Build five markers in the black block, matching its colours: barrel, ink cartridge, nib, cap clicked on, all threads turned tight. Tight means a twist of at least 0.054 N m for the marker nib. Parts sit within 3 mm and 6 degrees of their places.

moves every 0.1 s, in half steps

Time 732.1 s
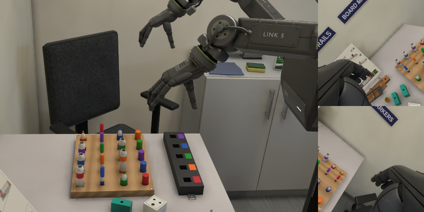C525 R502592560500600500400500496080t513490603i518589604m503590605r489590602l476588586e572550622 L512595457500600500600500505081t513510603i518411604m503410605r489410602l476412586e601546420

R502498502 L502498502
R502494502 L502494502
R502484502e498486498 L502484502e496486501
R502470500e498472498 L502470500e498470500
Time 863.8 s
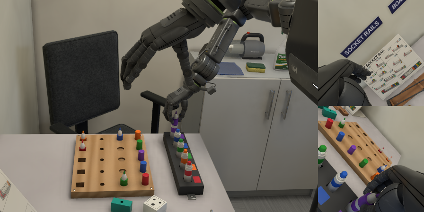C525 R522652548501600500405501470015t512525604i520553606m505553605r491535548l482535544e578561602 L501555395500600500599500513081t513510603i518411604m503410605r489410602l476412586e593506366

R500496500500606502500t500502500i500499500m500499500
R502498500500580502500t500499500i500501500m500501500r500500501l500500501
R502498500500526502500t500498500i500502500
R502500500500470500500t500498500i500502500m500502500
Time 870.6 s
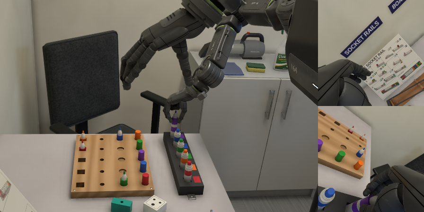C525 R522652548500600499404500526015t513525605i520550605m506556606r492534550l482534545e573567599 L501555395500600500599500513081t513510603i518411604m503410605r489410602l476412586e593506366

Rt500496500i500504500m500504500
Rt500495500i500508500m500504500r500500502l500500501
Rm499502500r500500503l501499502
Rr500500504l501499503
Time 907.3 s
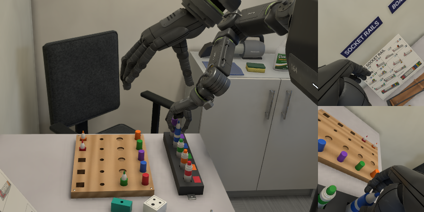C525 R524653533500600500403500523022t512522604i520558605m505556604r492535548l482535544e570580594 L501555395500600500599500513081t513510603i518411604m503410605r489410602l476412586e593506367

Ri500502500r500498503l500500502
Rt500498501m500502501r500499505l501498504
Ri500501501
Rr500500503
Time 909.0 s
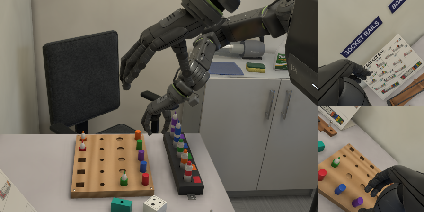C525 R504643507501600500400501491028t513519605i520559606m505560605r492534555l482533550e552585580 L500556395500600500599500513081t513510603i518411604m503410605r489410602l476412586e593506367

R423518398500474502500e432522412
R426532399500472502500
R431554408500472502500
R442574421498474502500
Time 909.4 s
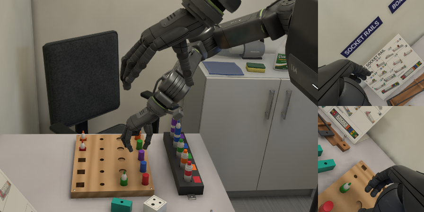C525 R492646491501600501403501477028t513519605i520559606m505560605r492534555l482533550e541589565 L501555395500600500599500513081t513510603i518411604m503410605r489410602l476412586e593506367

R457594440498474502500
R471602460498474500500
R486588480498472502500
R495564495498476502500
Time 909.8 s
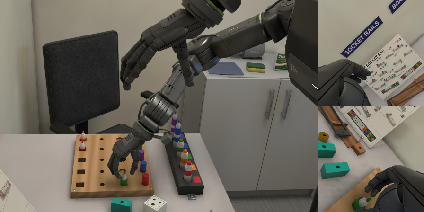C525 R484663480501600500409501460028t513519605i520559606m505560605r492534555l482533550e539595553 L501556395500600500599500513081t513510603i518411604m503410605r489410602l476412586e593506366

R500536502498484502500
hold
hold
hold
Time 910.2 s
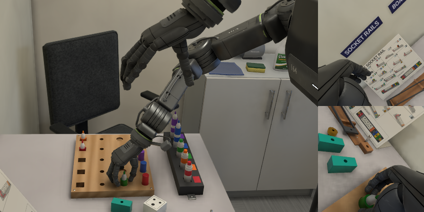C525 R484668480500600500412500453028t513519605i520559606m505560605r492534555l482533550e540596553 L501555395500600500599500513081t513510603i518411604m503410605r489410602l476412586e593506366

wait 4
R503500504
hold
hold
hold
Rt500505500i500495500m500496500
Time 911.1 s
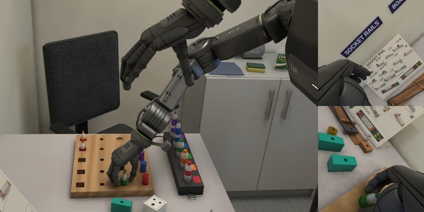C525 R484668481500600500412500453028t513519605i520559606m505560605r492534555l482533550e540596553 L501555395500600500599500513081t513510603i518411604m503410605r489410602l476412586e593506366

R502498500t500507500i500494500m500495500
Ri500494500m500495500
Rt500503499i499497499m500498499
R502494502500498500500t500505499i499497499m500497499r500500498l500500499e494490499
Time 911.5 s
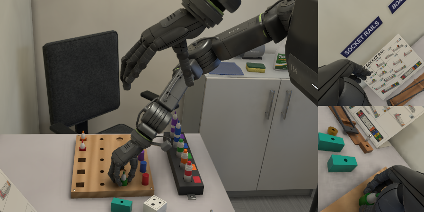C525 R484668480500600500412500453017t513524605i520554606m505555605r492534555l482533550e540596553 L501556395500600500599500513081t513510603i518411604m503410605r489410602l476412586e593506366

R505482503500494500500t500501500i500499500m500498500r499500500l501500500
R510464508500490500500t500501499i500499500m500500501
R528442523500488500500t500503499i500498500m500499500r500500499l500500499
R550432544500488500500t500505499i500497499m500498499
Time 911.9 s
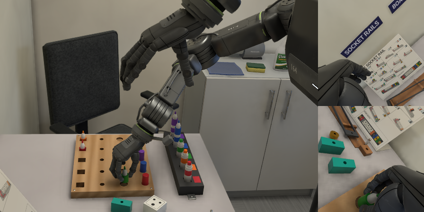C525 R486663482500600500414500449016t513525604i520553606m505555606r491534555l482533550e539592557 L501556395500600500599500513081t513510603i518411604m503410605r489410602l476412586e593506366

R574436566500488500500r500500498l500500498
R591448580500488500500r500501498
R598458587500486498500e557456604
R602464588500486498500t501504499l500501499e564452601
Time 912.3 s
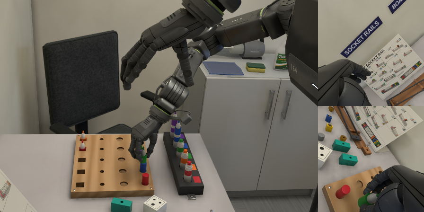C525 R499653494499600500418499443015t513525605i520552605m505554605r492534552l482533548e546586574 L501555395500600500599500513081t513510603i518411604m503410605r489410602l476412586e593506366

R602464588500486498500e572446597
R602466588500488498500e579444590
R600466586500488498500
R595472579500488498500
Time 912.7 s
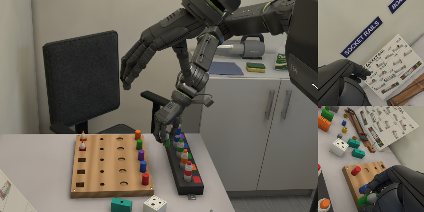C525 R516647509499600499422499437015t513525605i520553605m505554605r492535552l482534547e559577590 L501555395500600500599500513081t513510603i518411604m503410605r489410602l476412586e593506366

R574488562500486500500
R550504542500488500500
hold
R512506508502496498500
